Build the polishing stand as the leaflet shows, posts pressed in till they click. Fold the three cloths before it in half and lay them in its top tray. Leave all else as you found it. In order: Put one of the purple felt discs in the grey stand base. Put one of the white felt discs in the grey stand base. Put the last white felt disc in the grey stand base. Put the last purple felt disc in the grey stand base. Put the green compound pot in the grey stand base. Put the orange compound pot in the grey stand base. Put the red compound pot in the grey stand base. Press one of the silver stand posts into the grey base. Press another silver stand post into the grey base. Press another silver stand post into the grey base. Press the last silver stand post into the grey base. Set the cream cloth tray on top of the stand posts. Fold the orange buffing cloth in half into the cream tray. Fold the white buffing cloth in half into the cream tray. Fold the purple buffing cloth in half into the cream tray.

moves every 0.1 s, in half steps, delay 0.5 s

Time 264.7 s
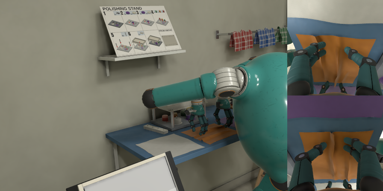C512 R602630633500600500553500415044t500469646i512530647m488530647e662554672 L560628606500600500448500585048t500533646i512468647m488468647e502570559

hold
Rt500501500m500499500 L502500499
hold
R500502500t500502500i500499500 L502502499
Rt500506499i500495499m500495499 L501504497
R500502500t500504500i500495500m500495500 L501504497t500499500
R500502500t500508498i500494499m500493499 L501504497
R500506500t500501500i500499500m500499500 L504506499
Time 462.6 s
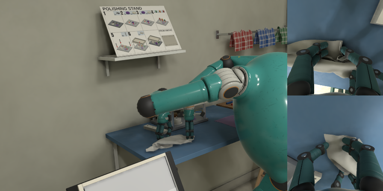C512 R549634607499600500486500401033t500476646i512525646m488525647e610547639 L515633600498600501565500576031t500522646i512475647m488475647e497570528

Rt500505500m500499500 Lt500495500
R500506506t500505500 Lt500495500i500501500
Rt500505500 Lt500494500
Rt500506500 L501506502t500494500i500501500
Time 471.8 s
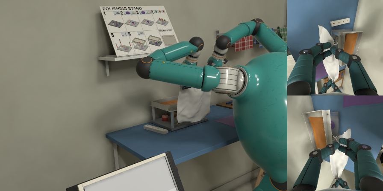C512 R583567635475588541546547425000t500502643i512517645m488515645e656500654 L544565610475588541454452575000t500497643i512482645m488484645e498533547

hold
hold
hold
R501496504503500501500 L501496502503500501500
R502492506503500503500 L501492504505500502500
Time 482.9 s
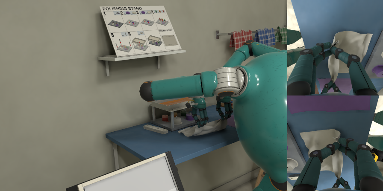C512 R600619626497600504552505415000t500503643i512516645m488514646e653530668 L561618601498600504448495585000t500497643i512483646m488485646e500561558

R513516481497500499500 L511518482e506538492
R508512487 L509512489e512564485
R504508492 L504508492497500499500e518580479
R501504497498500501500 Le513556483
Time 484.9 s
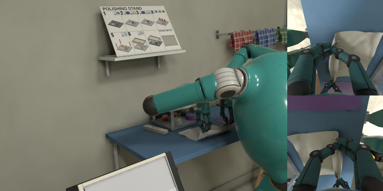C512 R603623620499600502553503415000t500503643i512516645m488514646e650533667 L563621595499600503448497585000t500497643i512483646m488485646e502577555

R485468524505500502500 L487468523505500502500
R487466523507500502500 L487466523505500502500
R487466523508500504500 L487466523506500504500
R487466523506500504500 L487466523506500504500
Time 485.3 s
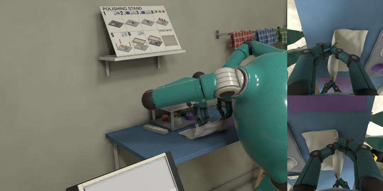C512 R600615626497600506552507415000t500503643i512516645m488514646e653528667 L560614601496600507448492585000t500497643i512483646m488485646e502571557

R487464523506500504500 L487464523508500504500
R488464521508500506500 L489464523508500506500e498462505
R487462519511500507500 L490462520509500508500e498450505
R489462518510500505500 L489460518511500507500e499458503
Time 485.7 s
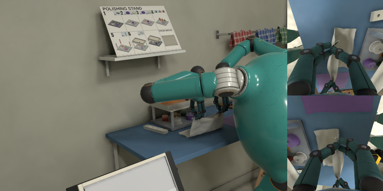C512 R597608631494599511552512416000t500503643i512516645m488514646e655523666 L558607606494599511448488585000t500497643i512483646m488485646e501564559

R491462518510500505500 L491462518510500505500e501472502
R489462518511500507500 L489462518510500505500
R489460518511500507500 L490462520510500505500
R492462520508500506500 L491464518509500508500
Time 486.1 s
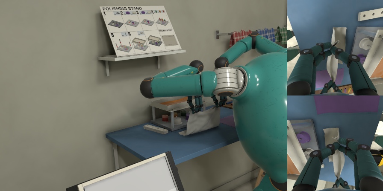C512 R594600636490598516552519416000t500503643i512516645m488514646e658519665 L555599611490598516449481584000t500497643i512483646m488485646e501558561

R491462518508500506500e511476490 L491462518509500508500e501466504
R491462516511500507500 L491460518511500507500e501454496
R491460516511500507500 L491460516511500507500e501460496
R493460515511500507500 L493460515513500506500
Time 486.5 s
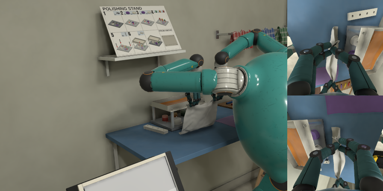C512 R592592640486596524551527418000t500503643i512516645m488514646e660514664 L553591616486596524450473582000t500497643i512483646m488485646e501550561

R496462514513500508500 L496462514513500506500
R496458512516500509500 L496456514516500509500
R495458510516500509500 L498458511516500509500
R497458510516500509500 L497460510514500510500
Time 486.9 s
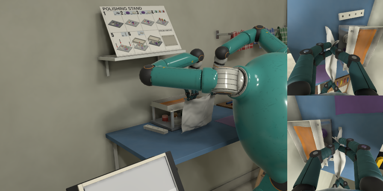C512 R590583644482594530549535420000t500503643i512516645m488514646e662509662 L551582620481593531451464580000t500497643i512483646m488485646e501544562

R497458510516500509500 L497458510514500510500e505466496
R497458510514500510500 L498458511516500509500e505458490
R498458511514500510500 L498458511516500509500e506464492
R498462511515500507500 L495460510514500510500e505474496
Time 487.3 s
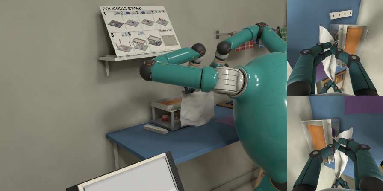C512 R588574648476589539547546425000t500503643i512516645m488514646e665505660 L549573623476588540454453575000t500497643i512483646m488485646e502538562

R494462513516500509500 L496462512516500509500
R494466513516502509500 L494468513516500509500
R494464513518500511500 L494466515518500511500
R496470512518500511500 L496470512518500511500
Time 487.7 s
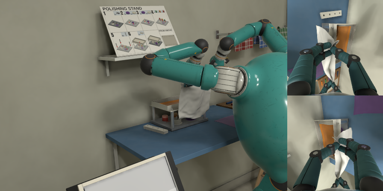C512 R588565650470582549543557430000t500503643i512516645m488514646e667501658 L549564625470581550457442569000t500497643i512483646m488485646e503532561

R496472514517500511500 L496472512517500511500
R494472515517500511500 L494472515517500511500
R492472513518500511500 L495472516518500511500
R492474513518500511500e499490492 L494472515518500511500
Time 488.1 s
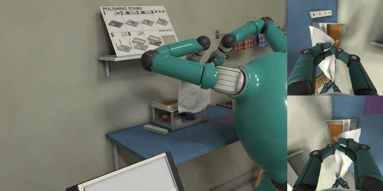C512 R587557653465573558538568438000t500503643i512516645m488514646e669498656 L547556628464573559462431562000t500497643i512483646m488485646e504527560

R493476515518500511500e502490493 L493474515518500511500
R493478517517500513500 L493478515518500511500
R493480517517500511500 L491482518517500511500
R492484520518500511500 L490486520517500511500
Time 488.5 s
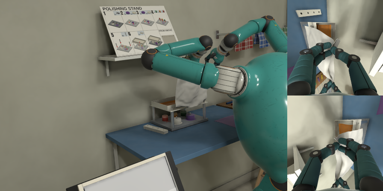C512 R585550656459562567533578447000t500503643i512516645m488514646e670497655 L546549631459561567468421552000t500497643i512483646m488485646e504526561

R488488521518500511500 L489488523518500511500
R486492522517500511500 L489492523518500511500
R487496523517500511500 L489496523518500511500
R489498523518500511500 L489498523518500511500
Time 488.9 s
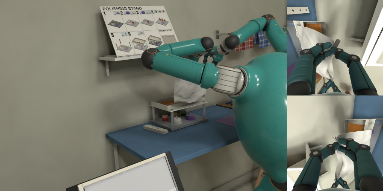C512 R584545660455549574525587458000t500503643i512516645m488514646e671495654 L545544635454548575475412541000t500497643i512483646m488485646e504525561

R489500523518500511500 L487500523517500511500
R487500523516500509500 L487502523516500509500
R487504523511500509500 L486504522513500508500
R488506521511500507500 L488506521511500507500
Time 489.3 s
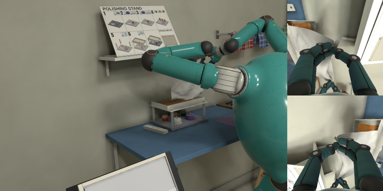C512 R581542664451535580518594470000t500503643i512516645m488514646e669496654 L542541640451534580482406529000t500497643i512483646m488485646e504527562

R492506513508500506500 L493506515508500504500
R494506508 L494506508505500502500
L497502503
hold
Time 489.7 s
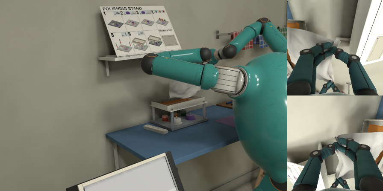C512 R578542670450522584512598482000t500503643i512516645m488514646e666499656 L539541645449521583489402518000t500497643i512483646m488485646e503531563

hold
hold
hold
hold
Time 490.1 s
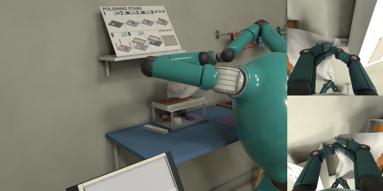C512 R577543672449516584508599486000t500503643i512516645m488514646e664502658 L538542647448515584492401513000t500497643i512483646m488485646e503534563

hold
hold
hold
hold
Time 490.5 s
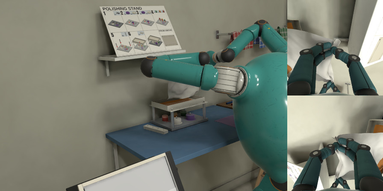C512 R577543672449516584509599486000t500503643i512516645m488514646e664502658 L538542647448515584492401513000t500497643i512483646m488485646e503534563

hold
R500504500 L500504500
R500508500 L502508499497500499500
R500514500 L502516499e500496500
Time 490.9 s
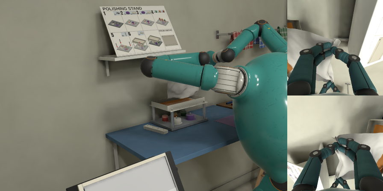C512 R577543672449516584509599486000t500503643i512516645m488514646e664502658 L538542647448515584492401513000t500497643i512483646m488485646e503534563

R502520499499498498500 L500520500497502499500e499502496
R501526502497498499500 L498524501497502499500
R498528505 L497528503497500497500
R493528511497500499500 L495530510495500498500
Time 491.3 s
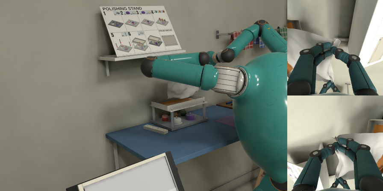C512 R577543672449516584509599486000t500503643i512516645m488514646e664502658 L538542647448515584492401513000t500497643i512483646m488485646e503534563

R491524516495500498500 L491524516495500498500
R487520519494500496500 L487520519494500496500
R486518520494500496500 L486518520494500496500
R484518520492500496500 L484516522494500496500
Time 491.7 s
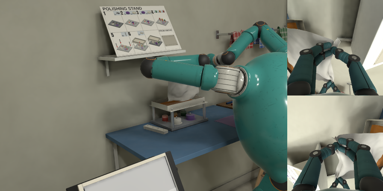C512 R577548672448518584509598485000t500503643i512516645m488514646e663504659 L538547647449518584491402515000t500497643i512483646m488485646e503535563

R484516522492500496500e498502501 L484516522492500496500
R484516522492498496500 L484516520492500496500
R486516520494498494500 L484516520494500496500e499498498
R486516522494500494500 L484518520494500496500
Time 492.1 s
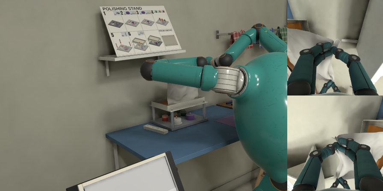C512 R575553676449521583511598482000t500503643i512516645m488514646e662507660 L535552651449523583488403519000t500497643i512483646m488485646e502538563

R486518520492500496500 L486518520492500496500
R486522520492500496500 L486522520492500494500
R486520520492500496500 L486520520492500496500
R486518520494500496500 L485520518494502496500
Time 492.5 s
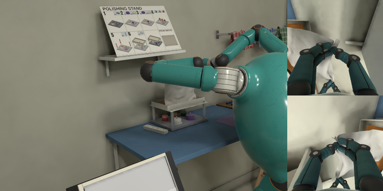C512 R571557681449528582514596477000t500503643i512516645m488514646e661508661 L532556656450528582485404524000t500497643i512483646m488485646e502539563

R486518520494500496500 L485520518494502496500
R486520520495500498500 L486520520495500498500
R485520518495500498500 L487520519495500498500
R486520520495500498500 L486520520495500498500
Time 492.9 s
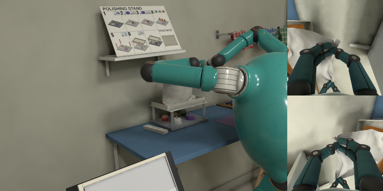C512 R568561685450533580518594472000t500503643i512516645m488514646e660510662 L529560660451534580482406529000t500497643i512483646m488485646e502540564

R486520520495500498500 L483520518497500497500
R486520520495500498500 L485520518497500497500
R485520518 L487518519495500498500
R487520519497500497500 L487520519495500498500
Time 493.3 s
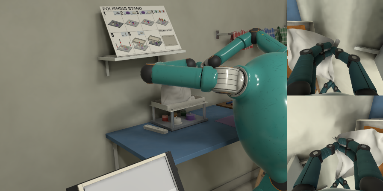C512 R565565689451538579520593468000t500503643i512516645m488514646e659512663 L526564664452539579480408533000t500497643i512483646m488485646e502542565

R487522519494500496500 L486522520495500498500e503502508
R486520520494500496500 L485522518495500498500e503500508
R485520518495498498500 L487520517495500498500
R487520517495500498500 L487518517494500496500
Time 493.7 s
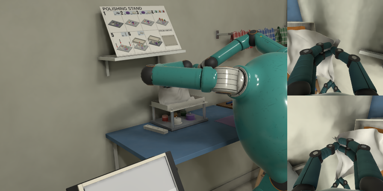C512 R562570694452542577522591464000t500503643i512516645m488514646e656515663 L522569668453542577478409536000t500497643i512483646m488485646e503544566

R487520519495500498500 L487520519494500496500
R487522517494500496500 L486520520494500496500
R489520517492500496500 L487522517494500496500
R494516506490500495500e492498496 L493516504492500494500
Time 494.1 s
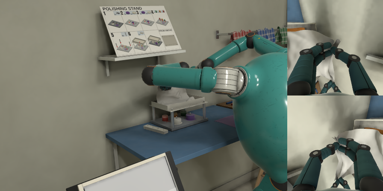C512 R559574698453546576524589461000t500503643i512516645m488514646e654518664 L519574672454546576476411540000t500497643i512483646m488485646e504545568

R500512494487500492500 L502512493487500494500
R507504483487500492500 L509504482487500492500
R513504477486500490500 L511504477486500490500
R512498479487500492500 L510496480487500492500
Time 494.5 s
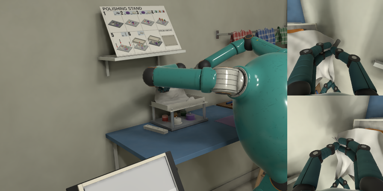C512 R556579702455550574527587458000t500503643i512516645m488514646e651521664 L516578676455551573473414543000t500497643i512483646m488485646e505546570

R509496484489500493500 L509498484489500493500
R507500489 L506500487492500496500
R504500492497500497500 L504500492495500498500
L501500497
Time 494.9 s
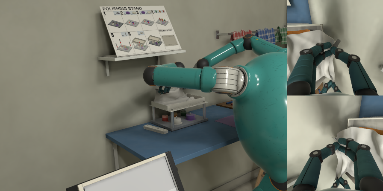C512 R557582700457559569531581450000t500503643i512516645m488514646e650520664 L517581674458560569469420551000t500497643i512483646m488485646e505545570

hold
hold
hold
R501502497497500499500 L501500497497500499500
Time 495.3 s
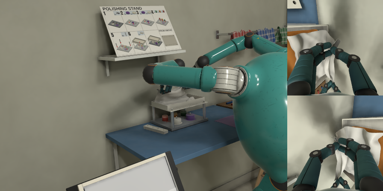C512 R559582697460565565534576445000t500503643i512516645m488514646e651518663 L519580671461566564466425556000t500497643i512483646m488485646e505543569

R503504497495500498500 L501502497495500498500
R503506497492500496500 L502504495494500496500
R504508494490500495500 L504508492492500494500
R504510492487500492500 L503510490487500494500
R506512492486500490500 L505512490485500493500
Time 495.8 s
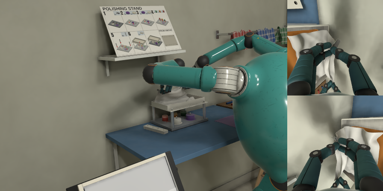C512 R559581696460566564535575444000t500503643i512516645m488514646e651518663 L519580671461567564465425557000t500497643i512483646m488485646e505543569

R505514490486500490500 L506512492485500493500
R507512489484500491500 L506512492486500490500
R505512490484500491500 L505514490486500490500
R506514492484500491500 L505516490484500491500
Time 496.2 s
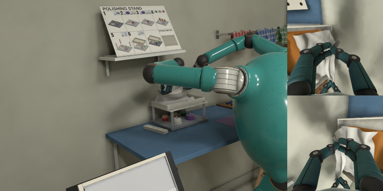C512 R560583695463571560537570439000t500503643i512516645m488514646e652518663 L520582669464571560463430561000t500497643i512483646m488485646e505543570

R506518492484500491500 L505518490484500491500
R506518492484500491500e491504499 L503518490484500491500
R505520490484500491500 L503518490484500491500e505496509
R505520490486500490500 L503518490485500493500
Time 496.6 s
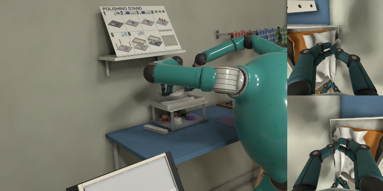C512 R561586693468580551542560432000t500503643i512516645m488514646e651518663 L521585667469580552458439568000t500497643i512483646m488485646e506542571

R504514492489500491500 L506514492487500494500
R506524492489500493500 L506526492489500493500
R504518494492500496500 L502518493492500494500
R502514495495500498500 L502514493494500496500
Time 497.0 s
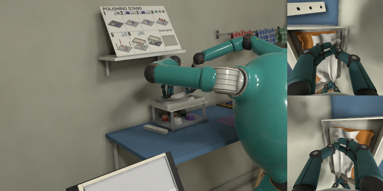C512 R562590690474587541546549426000t500503643i512516645m488514646e649520663 L522589665475587542454451574000t500497643i512483646m488485646e506543573

R501510496 L502510495
R501508497497500499500 L503508497
hold
hold
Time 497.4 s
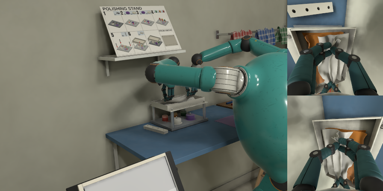C512 R563594689479592533548540422000t500503643i512516645m488514646e647522663 L523593663479592534452460578000t500497643i512483646m488485646e508543574

hold
Rt500503499m500495499 L498500501498500501500t500497498i500505499
Rt500495501i500497500m500497500 L499498503t500505500m500503499
Rt500485502i500498501m500500501 Lt500515502i500503500m500501500
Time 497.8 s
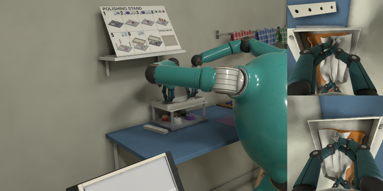C512 R564596688480593531549537421000t500503643i512516645m488514646e647524664 L523595662480593532452462579000t500497643i512483646m488485646e507544574

R499498498502500499500t500483502i500498501 L502498499t500516502i500503501m500501501
R501494497t500482502i500503501m500505501 L501496497t500518502i500497501m500496501
R501492497t500492501i500501501m500502501 L501492497502500499500t500509501i500498501m500498501
R501490497503502501500t500491500i500507500m500507500 L501490497t500509500i500493500m500493500
R503490497t500495500 L501490497503500501500
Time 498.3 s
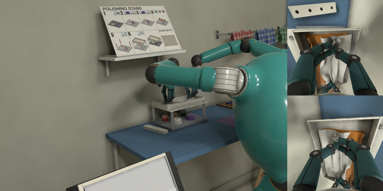C512 R564596688480593531549537421000t500502643i512516645m488514646e647524664 L523595662480593531452463579000t500498643i512484646m488486646e508544575

Li500496500
Ri500502500
hold
hold
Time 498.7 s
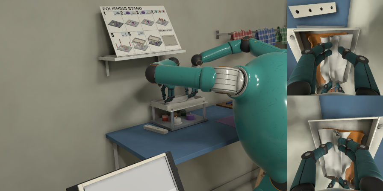C512 R564595687480593532549538421016t500483646i512516646m488516647e647523664 L523594662480593532452462579015t500517646i512484647m488484647e508544575

R498498501 L501500502
Rt500501500 L499500504
R499496503503498501500t500504499i500498500m500497500 L497500510503500501500t500497499i500503499m500502499
R497494503t500503500i500497500 L496502512505498502500t500497500i500503500m500503500
